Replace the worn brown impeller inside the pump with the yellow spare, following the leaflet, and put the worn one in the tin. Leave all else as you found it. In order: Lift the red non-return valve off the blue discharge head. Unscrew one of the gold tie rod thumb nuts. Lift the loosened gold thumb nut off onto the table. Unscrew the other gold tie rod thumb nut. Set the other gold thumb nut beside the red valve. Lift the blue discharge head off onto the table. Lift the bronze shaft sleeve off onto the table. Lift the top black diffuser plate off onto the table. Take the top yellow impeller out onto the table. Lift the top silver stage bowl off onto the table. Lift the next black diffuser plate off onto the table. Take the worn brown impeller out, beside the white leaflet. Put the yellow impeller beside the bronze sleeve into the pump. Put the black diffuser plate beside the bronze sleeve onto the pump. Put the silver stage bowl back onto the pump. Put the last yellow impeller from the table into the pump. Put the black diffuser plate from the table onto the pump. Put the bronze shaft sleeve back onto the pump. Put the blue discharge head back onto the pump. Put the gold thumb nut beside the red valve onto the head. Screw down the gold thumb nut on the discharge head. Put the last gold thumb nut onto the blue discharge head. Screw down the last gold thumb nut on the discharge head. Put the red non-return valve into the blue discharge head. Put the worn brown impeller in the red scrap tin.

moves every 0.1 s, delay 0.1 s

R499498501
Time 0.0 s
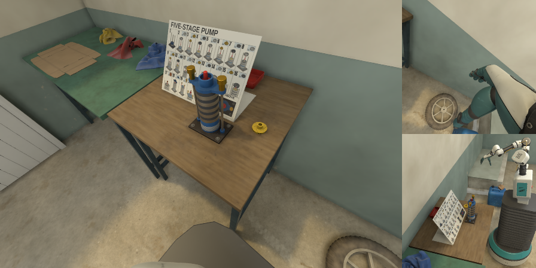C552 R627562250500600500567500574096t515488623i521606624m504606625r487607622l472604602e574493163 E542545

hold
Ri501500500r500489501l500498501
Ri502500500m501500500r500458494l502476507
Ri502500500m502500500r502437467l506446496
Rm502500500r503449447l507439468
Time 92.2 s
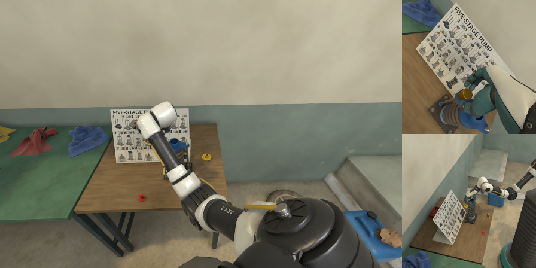C541 R455631390499600499471501596033t515523624i524570626m506570625r490540565l479539559e498620306 E458541

R499498498500560498500
R499498498500560498500
R499497499500557499500
R500497499500553499500
R501497498500538499500
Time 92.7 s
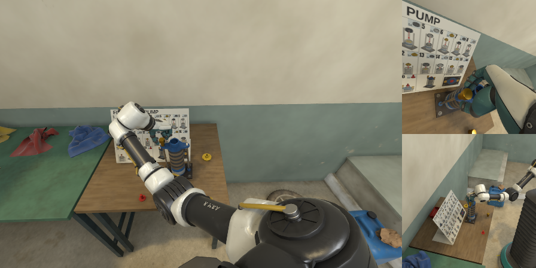C541 R455631390500600500567501574033t515523624i524570626m506570625r490540566l479539559e481607308 E458541

hold
R501498498500505500500
R500497498
hold
Rt500506500i500494500m500495500
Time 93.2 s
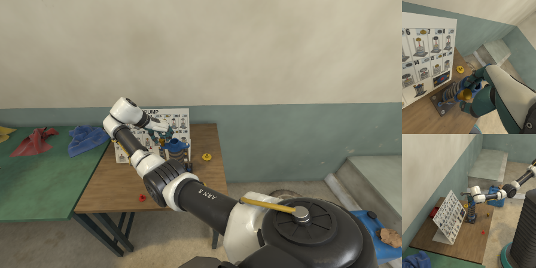C541 R456631390500600500588500547033t515523624i524570626m506570625r490540566l479539559e477597312 E458541

hold
Ri500494500m500495500
Rt500505500i500496500m500496500
Rt500504499i499497499m500498499
Rt501511497i499494498m500496498r500500498l500500498
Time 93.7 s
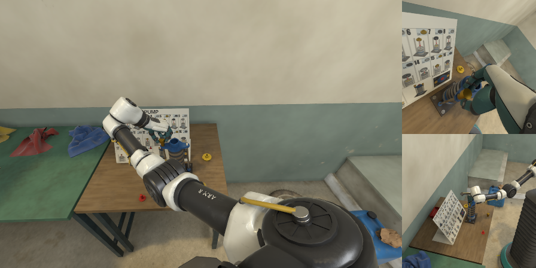C541 R455631390500600499588500547022t515528625i524564626m506565625r490540566l479539559e477597312 E458541

Rt501517495i498492497m500493497r500500497l501500497
hold
R500498498501496500500t501517495i499491498m500492498r500500497l501501497
R500498498500483500500r500500497
R500498499500471500500m499492497l500500498
R500498499500463500500i498491497r500500497l500500498
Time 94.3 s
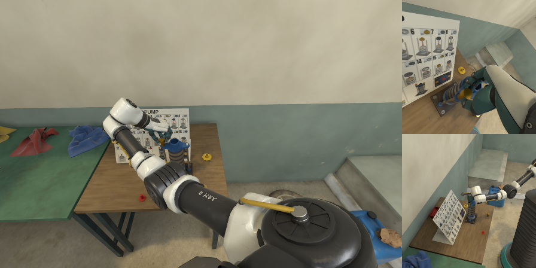C541 R455631390500600500584500555020t515529624i524564626m507564625r490540561l479540555e478600311 E458541

R500498499500458500500
R500498498500450500500m500493497r500501497l500501498
R500498498500444500500
R500498498500441500500
R500498499500440500500r499501499l500501499
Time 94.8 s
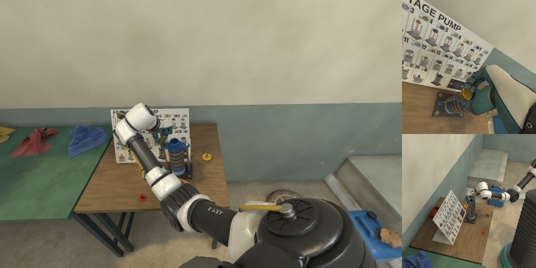C541 R455631390500600499521501598019t515529624i523564625m506564625r491541557l479540552e488616304 E458541

R500498499500439500500
R500498499500440501500
R500498499500439501500r500501499l500501499
R499498498500440500500
R499499498500440500500
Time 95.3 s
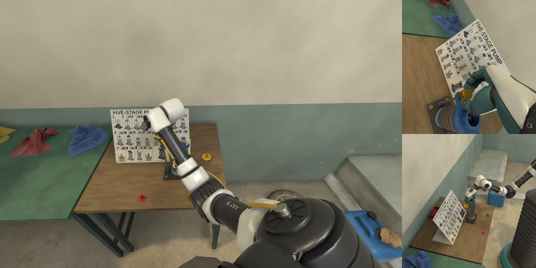C541 R455631390501600500426501568019t515529624i523563625m506563625r490542556l478542551e507619313 E458541

R499499499499442500500
R500498499499447501500
R500498499499452501500
R499498498499458500500
R499499498500466500500
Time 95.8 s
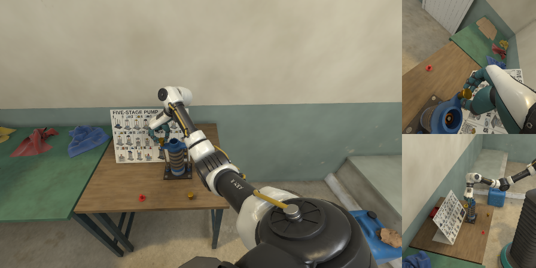C541 R455631390500600500402500479019t516529624i523564625m506563625r490543556l478542551e507603328 E458541

R499499498500471500500
R500498498500478500500
R500498497500487499500t499517494m500494498
hold
hold
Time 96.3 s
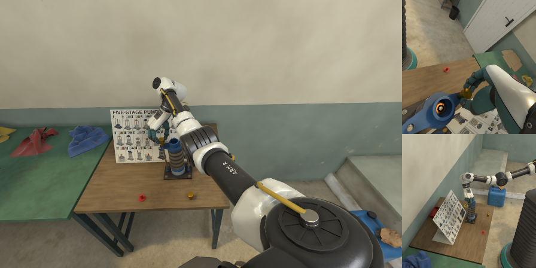C541 R455631390500600500421500439019t516529624i523564625m506563625r490543556l478542551e498585333 E458541

R500498498500505500500t499515496i499492498m500495498
R500498497500512500500t499506498i500497499m500498499
R500498498500521500500t500499500i500501500m500501500
R499498498500529500500t501497500i500503500m500502500
R499498498500536500500t501496500i499505500m500504500
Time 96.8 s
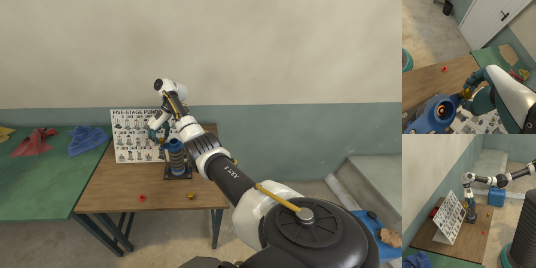C541 R455631390500600500413500450021t515528624i524564625m506564625r490543556l478542551e502592331 E458541

R500499497500544500500t501496500i500506500m500505500r500500503l501498502
R501499498500552500500t500497500i500504500r500499504l500499503
R500498498500557500500t499499500m500503500r500498507l501498506
R499498498500559500500l500499504
R499498498500560500500r500500504
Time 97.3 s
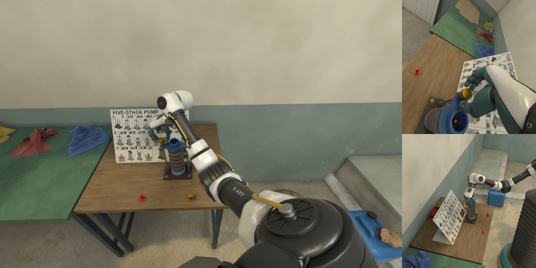C541 R455631390500600500404501527032t516523624i524570625m506570625r490541560l478541554e511613320 E458541

R499498498500561500500r500500502l500500502
R499498498501560499500r500500502
R499498499501560499500r500500502
R499498499500560499500r500500502l500500501
R500498499500560499500
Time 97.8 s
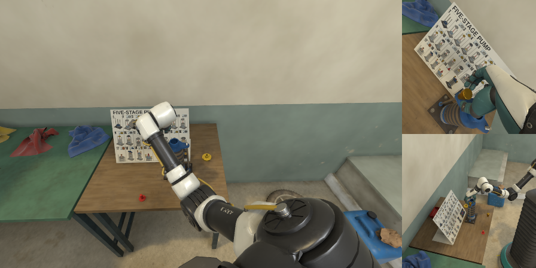C541 R455631390499600500474500597033t515523624i524570625m506570625r490541565l478540558e497620306 E458541

R500498498500560499500
R499498498500560499500l501499501
R499498499500558499500
R499498499499552499500
R501497498500535499500
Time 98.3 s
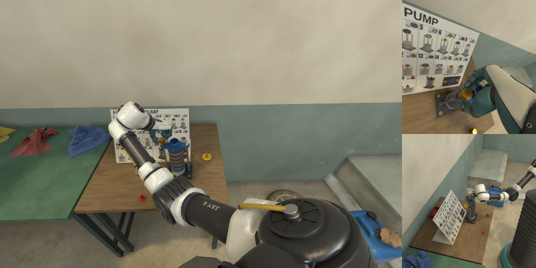C541 R455631390499600500569501572033t515523624i524570625m506570625r490541566l479539559e481607308 E458541

R501496498500516499500
hold
R500497498
hold
Rt500505500i500495500m500496500
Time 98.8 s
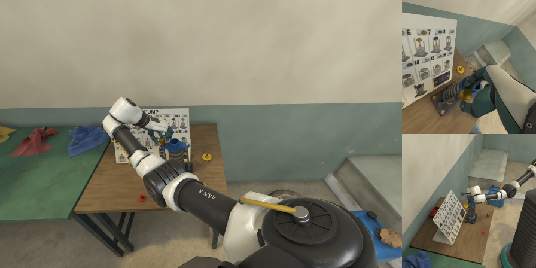C541 R455630390500600500588500547033t515523624i524570625m506570625r490541566l479539560e477598312 E458541

hold
Ri500495500m500496500
Rt500504500i500495500m500496500
Rt500504500m500496500
Rt500501500i500499500m500501500
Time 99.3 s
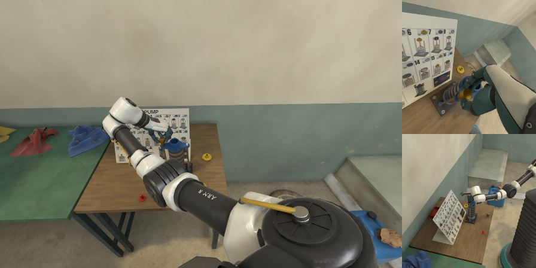C541 R455631390500600500588500547022t515528625i524565626m506565625r490541566l479539560e477598312 E458541

Rt501506498i499497498m500499499r500500499l500500499
Rt501512497i499494498m500496498r500500497l500500497
Rt501515496i499492498m500493498l501500497
Rt501514496r500500497
R501498498500495500500t501515496i499490498m500493498r500500497l501501497
R500498499500483500500
R500498499500471500500r500500497l500500498
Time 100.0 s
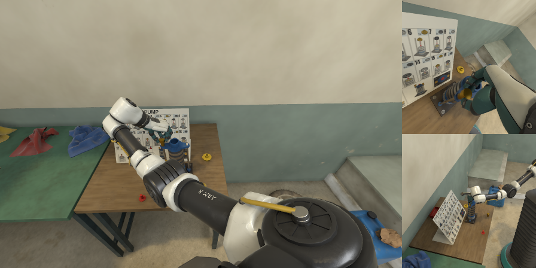C541 R455631390500600500587500549020t515529624i524564626m506564625r490540562l479539556e477598312 E458541

R500498498500463500500t501516495r500500497l500500498
R500499498500457500500
R500499498500449500500t502516495r500501497l500501498
R500499498500443500500t502517495i498491497
R500499499500440500500
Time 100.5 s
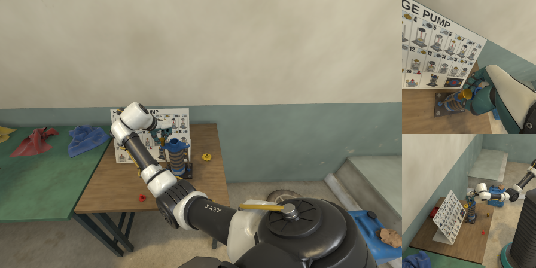C541 R455631390500600499539501592019t515529624i524563626m506564625r491541558l479540553e485613305 E458541

R500499499500440500500r499501499l500501499
R500499499500440500500
R499499499500440500500
R499499498500440501500r500501499l500501500
R499499498499440501500
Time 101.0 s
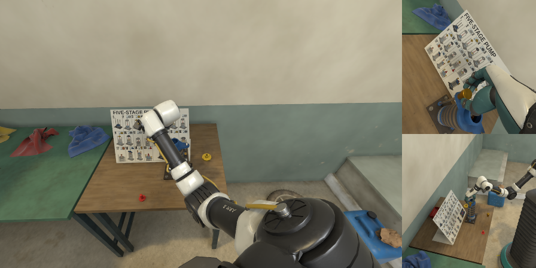C541 R455631390501600500432500574019t515529624i524563626m506564625r490542557l478541551e507619313 E458541

R499499499499439500500
R499499498499441500500
R499499498499447501500
R499499498499453501500
R499499498500459501500
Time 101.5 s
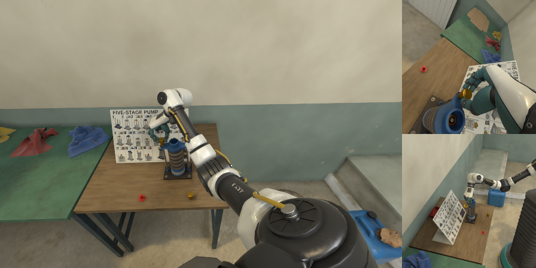C541 R455631390501600500400501493019t516529624i524563626m506563625r490543556l478542551e509606326 E458541

R499499498500467500500
R499499498500472500500
R499499498500479500500
R500499497501488500500
hold
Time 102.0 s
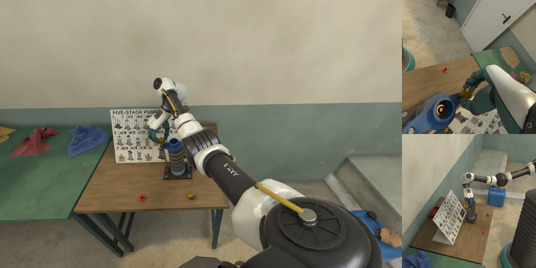C541 R455630390500600499419499441019t516529624i524563626m506563625r490543556l478542551e498586333 E458541

hold
R499499498500505499500t500514496i499493498m500495498
R499499498500511499500t500505499i500497499m500498499
R500499498500521500500t500499500i500501500m500501500
R500499498500530500500t501497500i500503500m500503500
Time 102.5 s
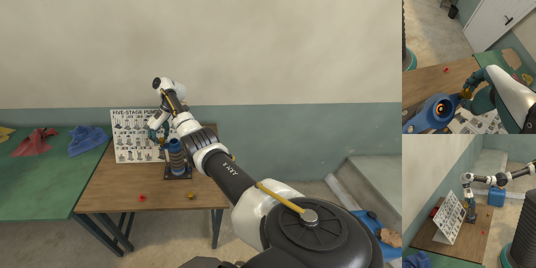C541 R455630390500600500418500443020t516528624i524563626m506563625r490543556l478542551e499588332 E458541

R500499498500536500500t501496500i499505500m500505500
R500498498500545500500t500496500i499507500m500506500r500499504l500500502
R500498498501552500500i500505500m500504501l501498505
R500498497501557500500t499499500i500502500r500497505l501497505
R499498497500559500500r500499505l501498505
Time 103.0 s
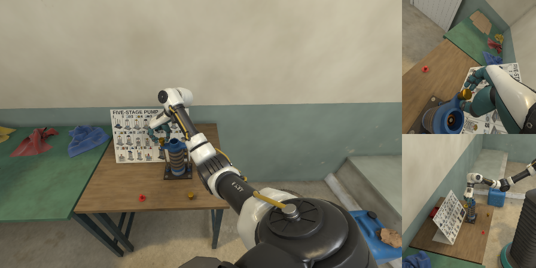C542 R455631390501600500400501507032t516523625i523570626m506570625r490542559l478541553e511609323 E458541

R499498498500560500500r500499505l500500503
R499498499501561500500r500501503l500500502
R500499499501560499500r500500502l500500502
R500498499500560499500
R499498499500560499500
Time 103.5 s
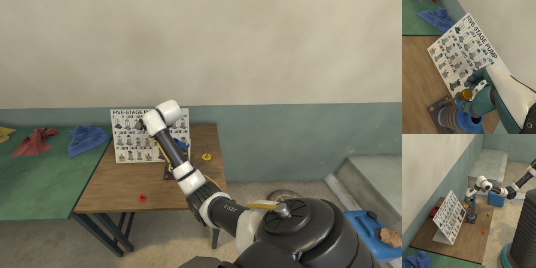C541 R455631390500600500455500589033t515523625i524570626m506570626r490540565l479539559e501620308 E458541

R499498499500561499500
R499499498500560499500
R500498498500560499500
R500498499500558498500
R500497499500552499500
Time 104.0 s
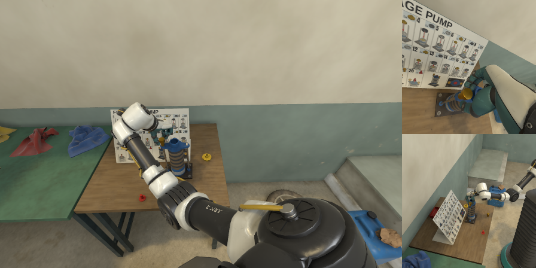C541 R455631390499600499554501584033t515523625i524570626m506570626r490540566l479539560e483611306 E458541

R500497498500535499500
R501497498500516500500
R501498498500504500500
hold
hold
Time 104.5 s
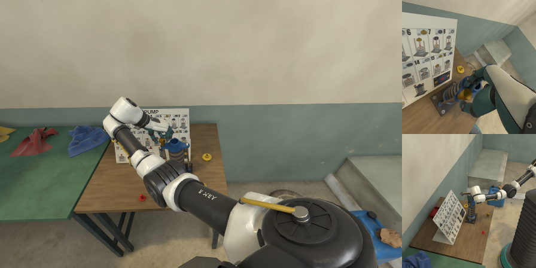C541 R456631390500600500588500547033t515523625i524570626m506570626r490540566l479539560e477598312 E458541

Rt500506500i500494500m500494500
hold
Ri500494500m500494500
R500498498t500505500i500496500m500496500
Rt500506499i500497499m500497499
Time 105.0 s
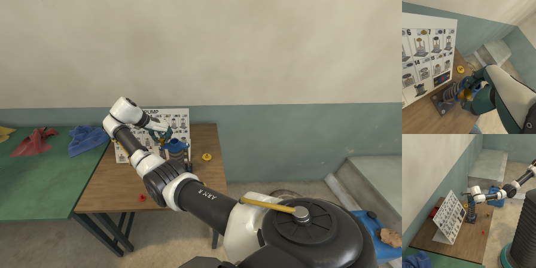C541 R455631390500600500588500547023t515528625i524565626m506565626r490540566l479539560e477598312 E458541

Rt501512496i499494498m500494497r500500497l500500498
Rt502517494i499492497m499492496l501500497
Rr500500497
R500498498500495500500t501517495i499491498m500491497r500500497l501501498
R500497498500482500500r500500497l500500498
R500497498500470500500l500500498
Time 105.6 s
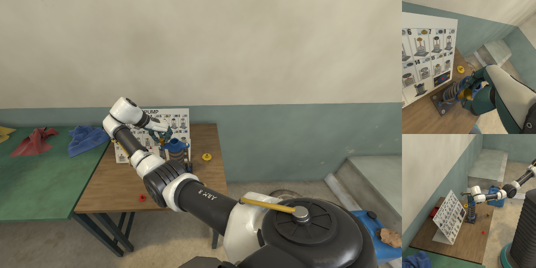C541 R455631389500600499587500549019t515530624i524564625m506564625r490540562l479540556e477598312 E458541

R500498498501463500500i498491497r500500497l500500498
R500498499501458500500
R500498499500450500500r500501497l500501498
R499498499500443500500
R500498498500440500500
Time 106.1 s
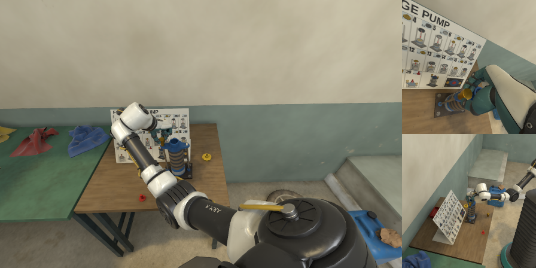C541 R455631390500600500539500592019t515529624i524563625m507564625r490540558l479540553e485613305 E458541

R500498498500440500500r499501499l500501498
R499498498500440500500
R499498498500440500500
R499498498500440500500r500502499
R499498498499440500500
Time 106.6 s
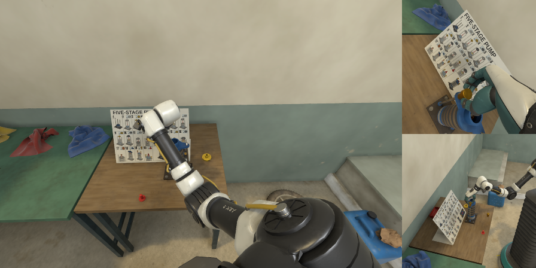C541 R455631390501600500440501580019t515529624i524563625m507563625r490542556l478542551e504620310 E458541

R499498498499439501500
R499498498499441501500
R500498498499448501500
R499498498500453501500
R499498498500459501500
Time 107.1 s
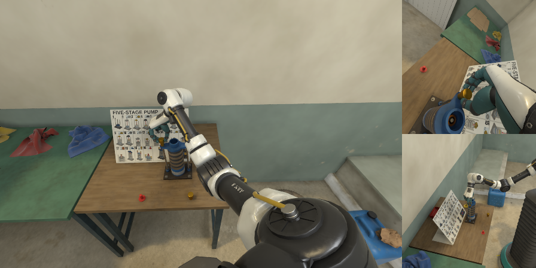C541 R455631390501600500401501485019t516529624i524563625m507563625r490543556l478542551e507602328 E458541

R499498498500466500500
R500498498500471500500
R500498497500479500500
R500498497500489500500
hold
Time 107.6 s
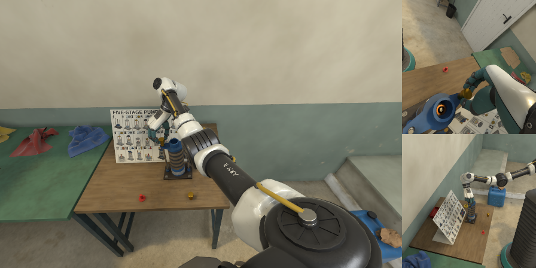C541 R455630390500600499419500441019t516529624i524563625m507563625r490543556l478542551e499586333 E458541

R500498497501499500500
hold
hold
R500498498500505500500t500513496i499494498m499494497
R500498498500512500500t500505499i500498499m500498499
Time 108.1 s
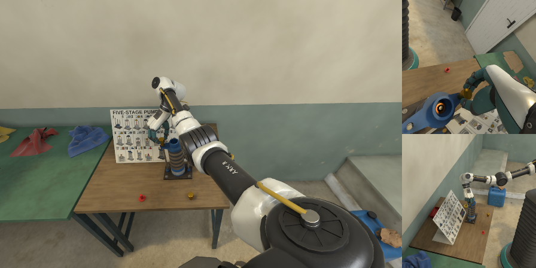C542 R455630389500600500422500438019t516529624i524563625m507563625r490543556l478542551e498585333 E458541

R500498498500522500500t500499500i500501500m500501500
R500498498500530500500t500497500i500503500m500503500
R500498498500536500500t501495500i500505500m500505500
R500498498500545500500t501495500i500506500m500506500r500498504l500498504
R500498498500553500500t500498500l500499503
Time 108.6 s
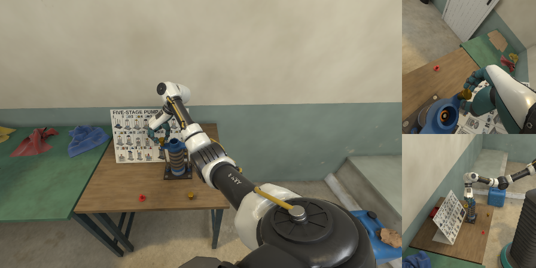C542 R455630389500600500404500473026t515525624i524566625m506566625r490543556l478542551e507601328 E458541

R500498497500558500500r500498507l501498506
R499498497500559500500r500500504
R499498498501560500500r500500504l500500503
R499499499501560500500r500500502l500500502
R499499499500561499500r500500502
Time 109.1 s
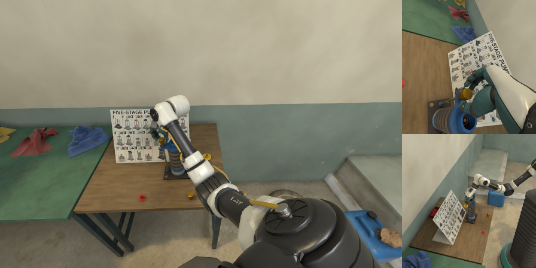C541 R455630389500600499424500564033t516523624i524571625m507571625r490541563l479539557e508618314 E458541

R499498499500560499500r500500502
R499498499500560499500l501500501
R500498498500560499500r500499501
R499498498500561499500
R499498499500560498500
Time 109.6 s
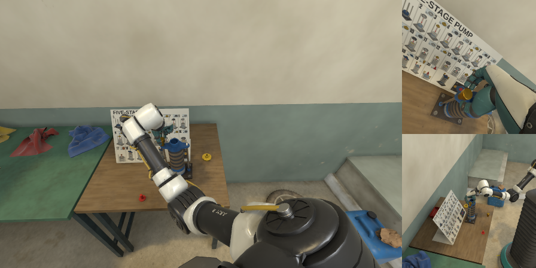C541 R455631390499600499517501598033t516523624i524571625m506571625r490541566l479539559e489617304 E458541

R499498499500556498500
R500497498500550499500
R501497498500534500500
R501497498500515500500
hold
